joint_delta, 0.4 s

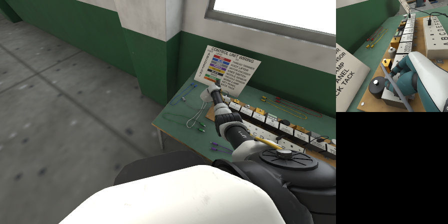R joints 35 23 41 135 74 -25, 505 -570 86, 48 -61 -63, -76 -65 6, 2, tips 16 35 124, 16 59 126, 7 45 63, -10 43 55, -22 42 51. Torso joints 433. Base. Head -12 57. Camera 60 -19 762, 52 -11 -84, -21 -98 0

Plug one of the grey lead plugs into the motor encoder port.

R506498485497493505498t501523491i504476490m500500500r500500500l500500500 B500500500
